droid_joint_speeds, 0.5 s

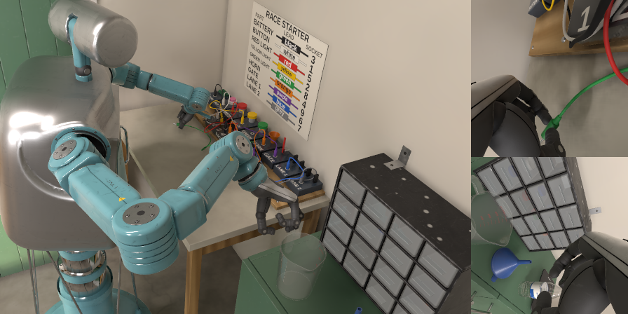R joints 126 68 -111 126 56 -86 43, 477 -370 296, 4 -50 -87, 100 9 0, 12, tips 17 28 107, 17 66 108, 7 43 74. L joints 32 60 -42 90 31 -109 93, 354 536 20, -44 5 -90, -10 -99 0, 1, tips 18 -36 106, 19 -58 107, 7 -45 63. Torso joints 314. Base. Camera 174 -1029 994, 22 79 -58, 98 -20 9

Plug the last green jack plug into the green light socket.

[0.00, 0.00, 0.00, 0.00, 0.00, 0.00, 0.00, 0.87, 0.000, 0.000, 0.000, 0.000, 0.000, 0.000, 0.000, 0.000, 0.000, 0.47, 0.07, -0.70, 0.04, 0.75, -0.18, 0.93, 1.00, -0.002, 0.005, 0.004, -0.003, -0.002, 0.001, 0.000, 0.000, 0.000, 0.001, 0.000, 0.000, 0.000]
